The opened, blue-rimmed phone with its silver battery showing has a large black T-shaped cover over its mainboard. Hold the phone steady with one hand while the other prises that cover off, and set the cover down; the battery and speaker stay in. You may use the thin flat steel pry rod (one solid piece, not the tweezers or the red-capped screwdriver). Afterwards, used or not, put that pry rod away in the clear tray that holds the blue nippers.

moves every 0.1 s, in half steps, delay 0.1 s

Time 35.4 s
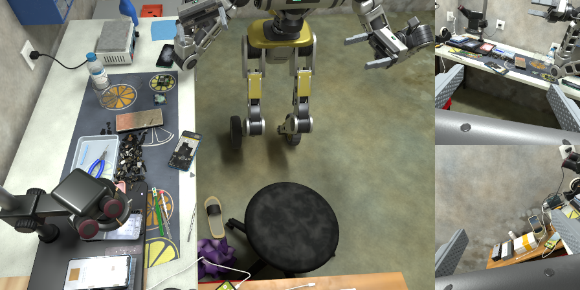C554 R492621428515507401406532488110e470687492 L605647441404507474474501597110e673696502

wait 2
R504498498
R511496495501496503500
R518494491501494503500
R523492487501494503500
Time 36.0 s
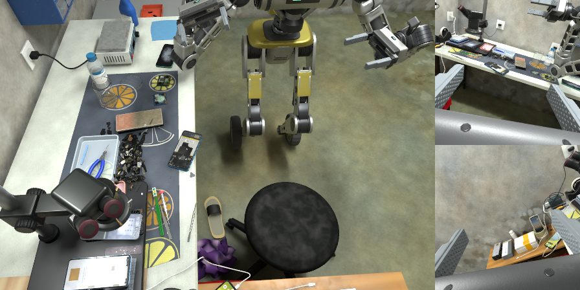C554 R493620427517508402406531486110e469686491 L605647441404507474474501597110e673696502

R528492483502492504500
R534492482503492507500
R539492481503490507500
R542492477504490508500
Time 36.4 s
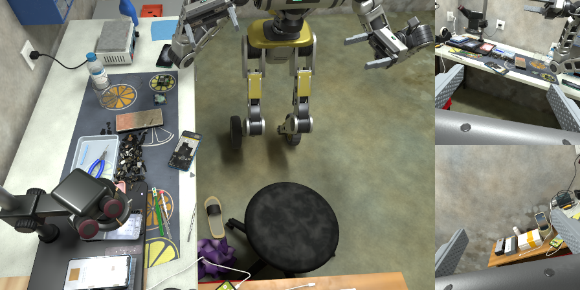C554 R500619423522510403406527482110e467682488 L605647441404507474474501597110e673696502

R543494476505490511500
R543498476505492511500e485460483
R541502474508494510500e479456488
R539506473508494513500e482452488
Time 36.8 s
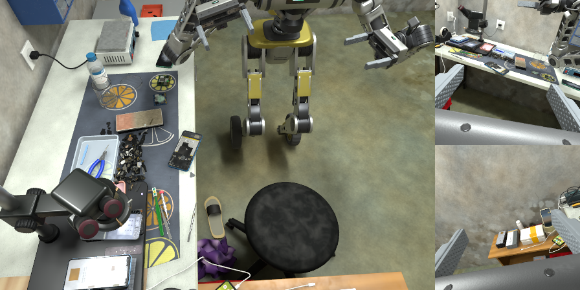C554 R510618418527516405405521476110e464674484 L605647441404507474474501597110e673697502

R533512472510496514500e482452491
R526518472511498512500e482452495
R517522471511502512500e481450499
R505528470513506513500e481450504
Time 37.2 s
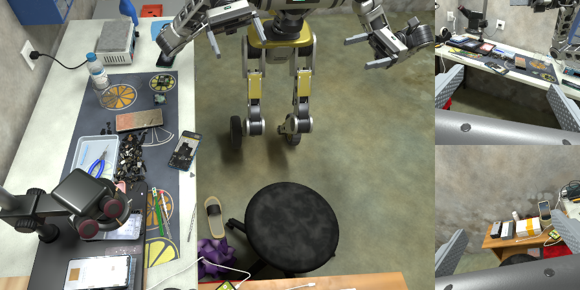C554 R516621411527526407404514476110e460663482 L605647441404507474474501597110e673697502

R494532470513508513500e483452508
R484536470514510512500e482454512
R471538471512514511500e481456518
R460538473513516509500e480458523
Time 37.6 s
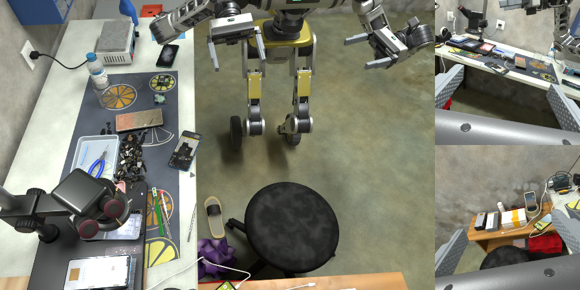C554 R514628404517538409401506484110e456652483 L605647441404507474474501597110e673696502

R451540477514518507500e481462526
R444540480513518506500e486466524
R436540484511520505500e483474529
R433540489509520504500e486478529
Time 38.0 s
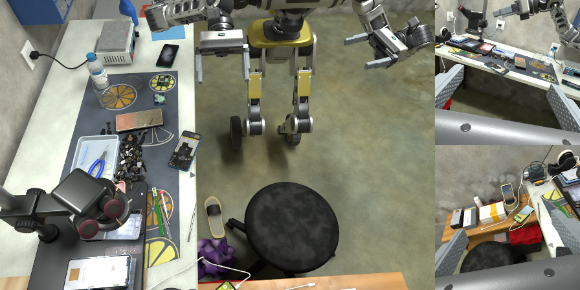C554 R503637399502547412400502499110e452644488 L605647441404507474474501597110e673696502

R432538493511520502500e488484526
R433536496509520501500e489484524
R435534497509518501500e491486525 Le499498502
R440532501507518500500e492488523 Le501500498
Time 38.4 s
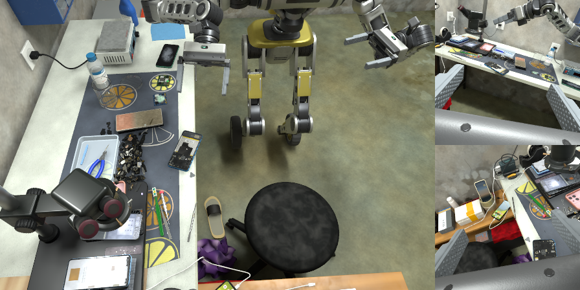C554 R488645398488553416401500514110e449640495 L605647441404507474474501597110e673696502

R446530505506516499500e494494523
R452524507506514499500e496498521
R461522505506512499500e497498515
R468518505504508498500e499496512
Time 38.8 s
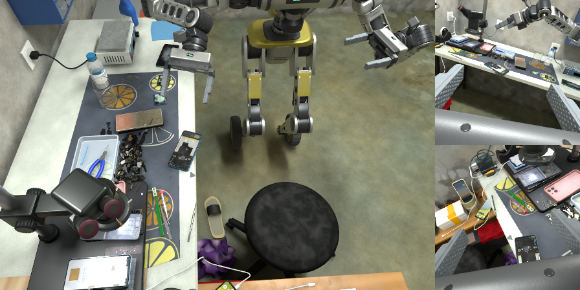C554 R476652399479557421403500526110e448638500 L605647441404507474474501597110e673696502

R476512503503506499500
R486506503
R494504501
hold
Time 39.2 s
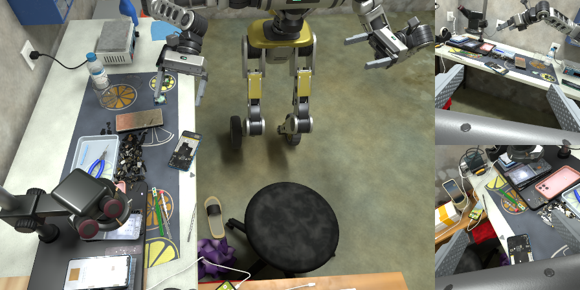C554 R471654400476559422404500529110e447638502 L605647441404507474474501597110e673696502

hold
hold
R502504501 L500504500
R502514501e501512498 L500514500e498514499
R500526500e501526498 L500526500e499528497
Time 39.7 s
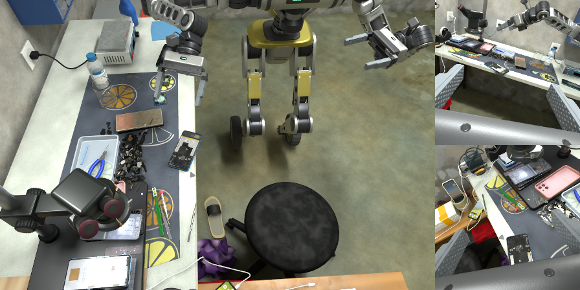C554 R471655400476559422404500529110e447638502 L605648441404507474474501597110e673697502

R501536498e501538498 L500536500e501538498
R501544498e501542498 L500542500e499542502
R500554500e500542500 L500552500e497546508
R500548500e499542502 L500548500e498544506
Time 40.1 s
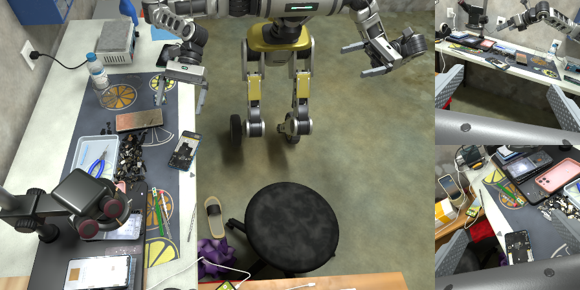C554 R472664399476559423404500529110e447645502 L605656441404507474474501597110e672704502

R500540500e500540500 L500542500e500540500
R500540500e501540498 L500540500e501540498
R500540500e501542498 L500540500e501540498
R500540500e501542498 L500540500e500540500
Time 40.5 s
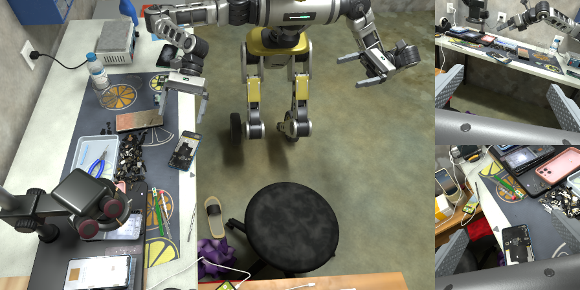C554 R472674399476559422404500529110e447655502 L605667441404507474474501597110e672714503

R500540500e500540500 L500540500e500540500
R500540500e500540500 L500542500e500540500
R500540500e500540500 L500540500e500540500
R500538500e500538500 L500538500e501538498
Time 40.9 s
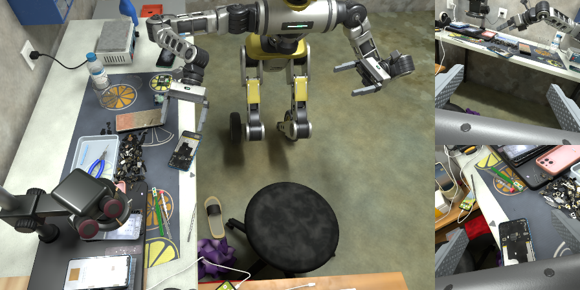C554 R472683399476559422404500529110e447664502 L605676441404507474474501597110e672723503

R500538500e500538500 L500538500e501540498
R500542500e501542498 L500540500e500542500
R500542500e501542498 L500542500e500540500
R500538500e501540498 L500538500e501540498
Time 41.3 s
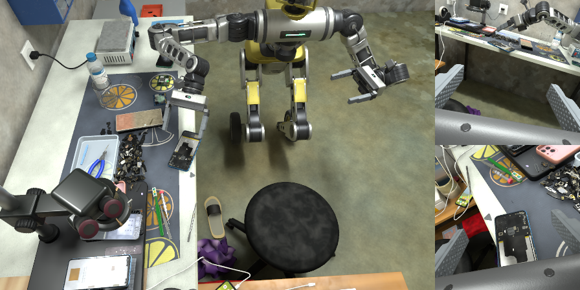C554 R472692399476559422404500529110e447673502 L605684441404507474474501597110e672732503

R500530500e501540498 L500530500e503536492
R500520500e501530496 L500520500e503526492
R500508500 Le501512496
hold
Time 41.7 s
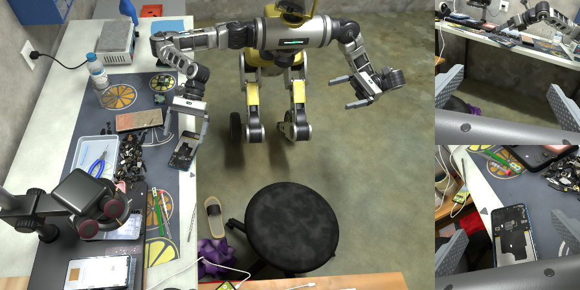C554 R472697399476559422404500529110e447681502 L605690441404507474474501597110e673740502

hold
hold
hold
R502502489500500500496 L485506497508500503497
R506504477500498500489 L466510494516500506491
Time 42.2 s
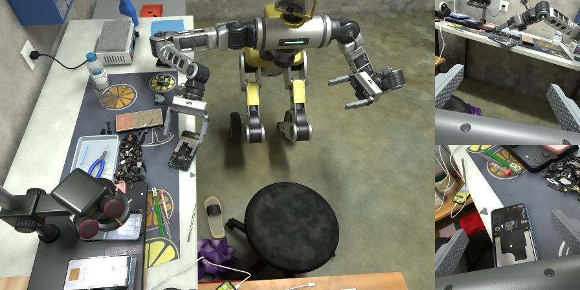C554 R471697399476558422404500529110e447681502 L605690441404507474474500597110e673740502

R509504465 L448514492522498507500
R511504454498496499490 L437516490527498510494
R512504446497494501500 L433518489531498511500
R513504441497494501491 L431520488533498512494
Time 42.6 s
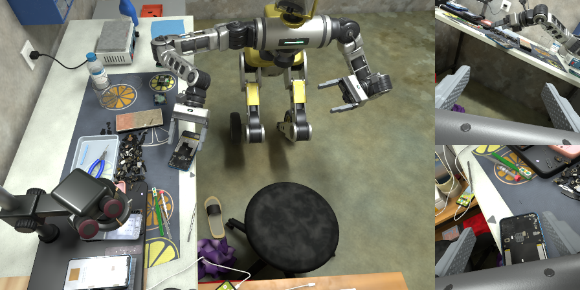C554 R473698391478558422404500527089e449681495 L593693439403505475474480595095e669741499

R514504440497494501500 L428520488533498512500
R514504440497494501490 L428520488533498512495e453516483
R515504441497494501500 L428518488533498512500e449518483
R515504441497494501490e527494456 L430518487533498512494e448516485
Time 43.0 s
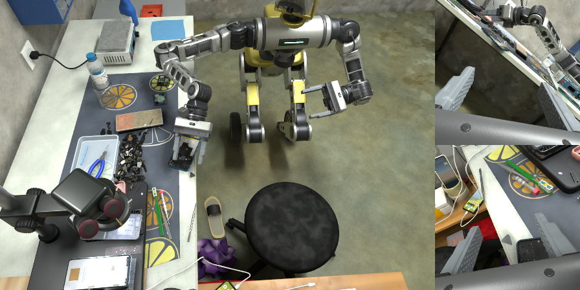C554 R477699377482557420402500522070e453681485 L576698437403503474476455586084e660745496

R514504440 L430520487533498512500e447512489
R514502440497494501491 L428520488533498512494e445512492
R515506438 L430520487534498510500e442512493
R514506440498494499491 L430520487534498510494
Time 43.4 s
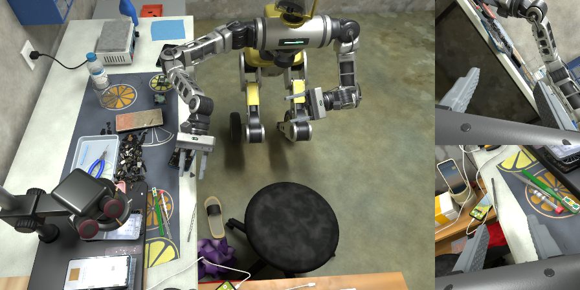C554 R480700363485556418402500518051e460681475 L560702434404500474480432571072e648748493

R514504440497494501500 L431518488531498511500
R507506440497494501500 L430520490531498511494
R504510440 L428520488533498512500
R499512444 L428518488533498512494e459496490
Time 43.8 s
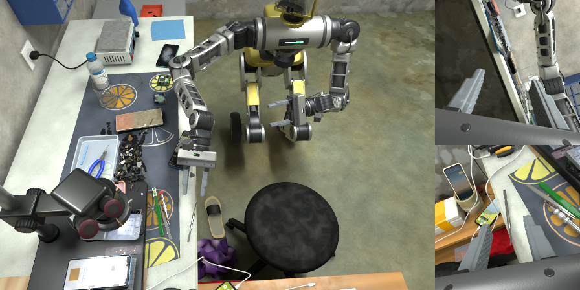C554 R482701350489555417401500514042e469681465 L545706431404499472486416552060e635750492

R497510450 L430518487533498512500e478488478
R494508458 L431520485533498512494e479486474
R495508468 L431518488533498512500e475486476
R497506479 L434518487532498509494e461488486
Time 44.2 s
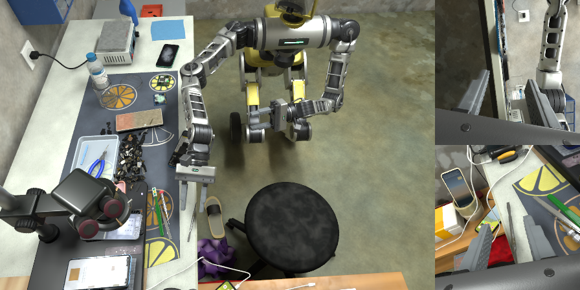C554 R481704339489555417401500514042e479682457 L528710428404497471494404528048e627748488

R499502490 L435516486531498511500e445492500
L435514486531498511496e437492504
R500500500 L431512485523498508500e447482489
L423508482514500504497e465464462
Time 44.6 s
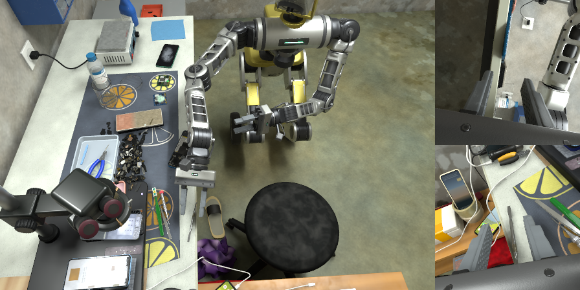C554 R481704337489555417401500514042e484682454 L513714425405496469502400505038e616745487

L419506477506500502500e474446442
L421502474e473436436
L439500476e471446454
L459498482e472464477
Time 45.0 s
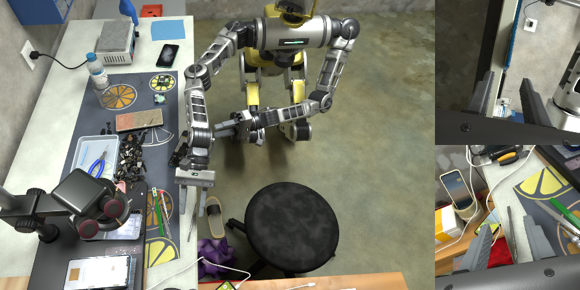C554 R481704337489554417401500514042e483682455 L496715420405496469504400501035e609735476

L479498491
L495500497
hold
hold
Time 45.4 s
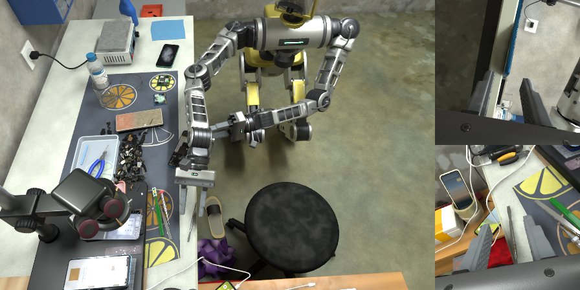C554 R481704337489554417401500514042e483682455 L492714419405496469504400501035e605730473

hold
L500500500e511486483
Le523474469
Le523468465
Le520468470
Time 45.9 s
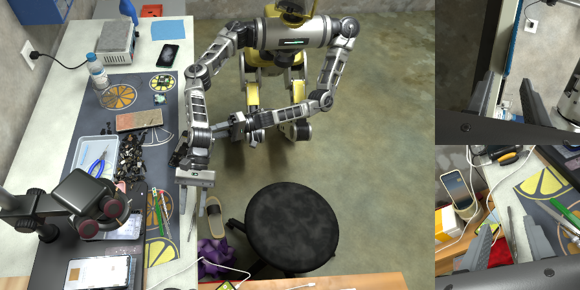C554 R481704337489554417401500514042e483682455 L492714419405496468504400501035e607727470

Le514472476
Le509478482
R498506496502500501485 L496500499500500500496e503478485
R498518489503502499500 L483500496
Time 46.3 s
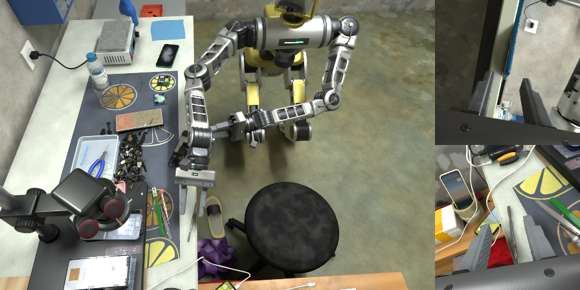C554 R481704337489554417401500514042e483682455 L492714419405496468504400501035e611721464

R498528484506502499488 L472500491500500500496
R497528486504502501500 L471500490
R498524489 L471500490501500498497
R498522492 L473500490
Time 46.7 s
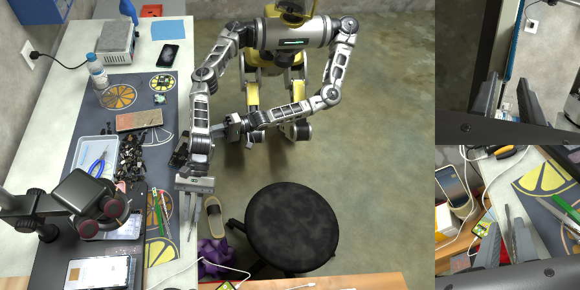C554 R480709335488557419401500515019e490683451 L487714417405496468504400501027e606712461

R499518494 L479498491
R498510499 L489500495
L496500499
hold
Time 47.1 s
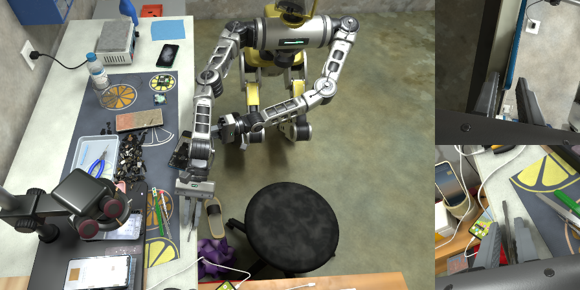C554 R480713333487557419401500515019e494684450 L483714416405497469503400500024e600704460

R501500498501500498481 L500500500500500500476
hold
hold
R499500502
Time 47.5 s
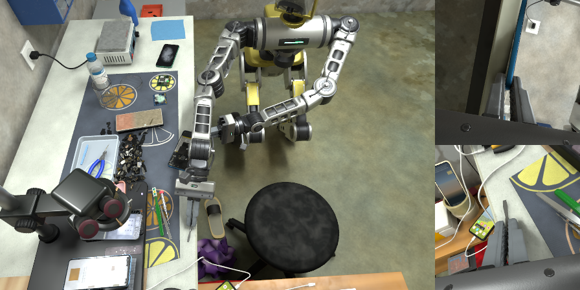C554 R480713333488557419401500515005e495684449 L483714416405497469503400500007e600704460

hold
hold
hold
R501478506
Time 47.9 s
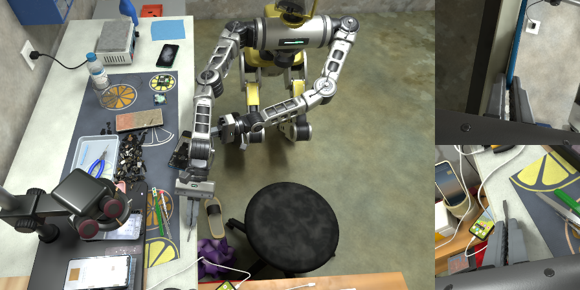C554 R480713333488557419401500515005e494684450 L483714416405497468503400500007e600704460

R499456516502500501500
R498446535507502500500
R500452555514504497500
R498466575522504496500
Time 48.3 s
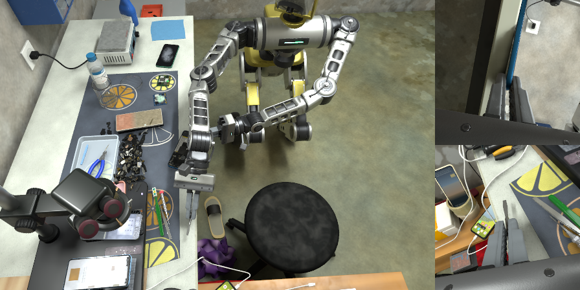C554 R480705337487559420401500516005e487681453 L483714416405497468503400500007e600704460

R496484589530506494500
R499492595533506493500
R500492598536506493500
R499492600536508493500
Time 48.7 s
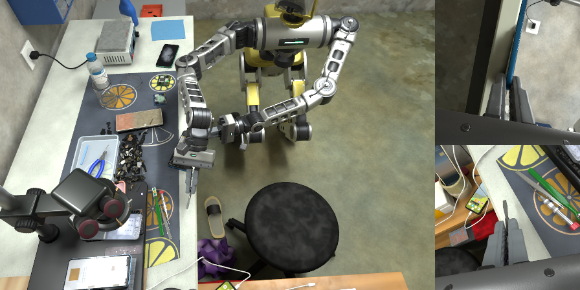C554 R480700356486574434402500520005e474676461 L483714416405497468503400500007e600704460

R500492598536508493500
R500492598536506493500
R499490600536506493500
R499490600536506493500
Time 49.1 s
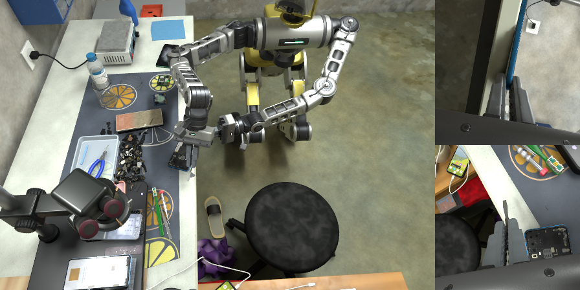C554 R479698377487589456403499525005e468673467 L483714416405497468503400500007e600704460

R501492597536506493500
R504500577536506493500
R505510554532504492500
R506516530524502492500
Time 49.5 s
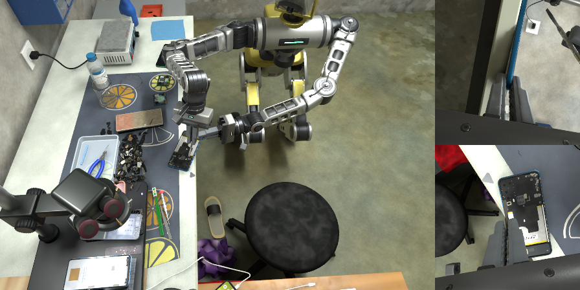C554 R479697398491598481405497530005e464671471 L483714416405497468503400500007e600704460

R504516515518500495500
R504510505
hold
hold
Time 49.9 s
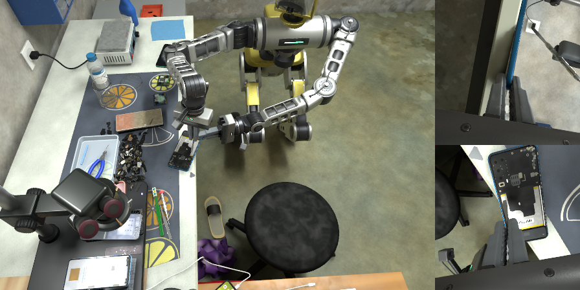C554 R480700402494600494405496530005e466671470 L483714416405497468503400500007e600704460

R498508496
R497516493
R497516491
R498512492
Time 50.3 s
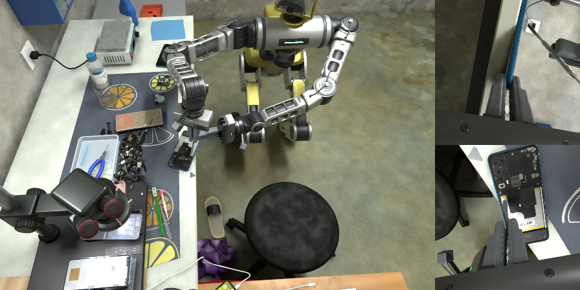C554 R480702401494600494405496530005e465672470 L483714416405497468503400500007e600704460

R497510493
R499508494
R498506496498500499500
R499506497494500501500
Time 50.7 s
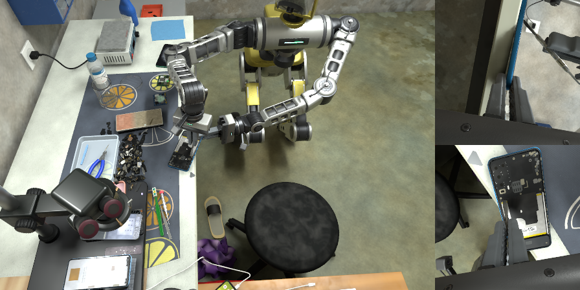C554 R480704400494600494405496530005e466673469 L483714416405497468503400500007e600704460

R502504501489498502500
R502504504485498504500e477500528
R501506506482500505500
R501506506481500504500
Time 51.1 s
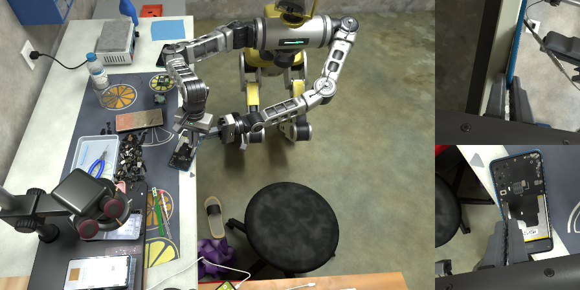C554 R480705400492599486404496529005e463673472 L483714416405497468504400500007e600704460

R501506506482500505500
R501506506482500505500
R501508506482498505500
R501510506482498505500
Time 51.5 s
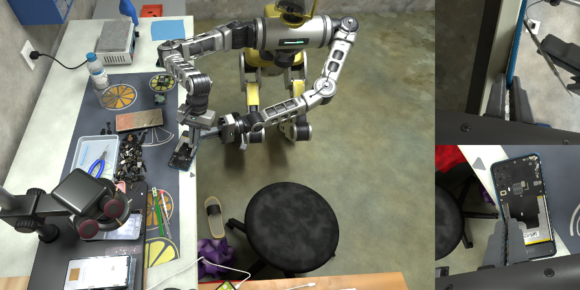C554 R480705401488595472405497530005e458675479 L483714416405497468504400500007e600704460

R501510506482500505500
R501510506482500505500
R501510506482498505500
R501508503482498505500
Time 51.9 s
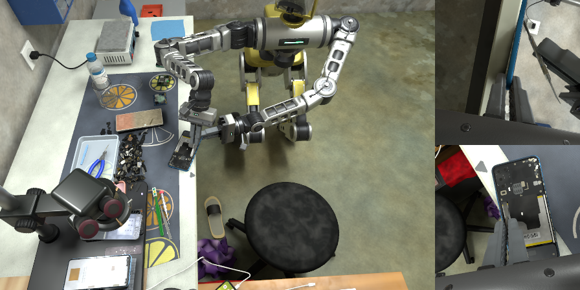C554 R480707402484589458405497530005e454677485 L483714416405497468504400500007e600704460

R499506502481500507500
R500504500478500507500
R499502494481500507500
R497502491485500504500
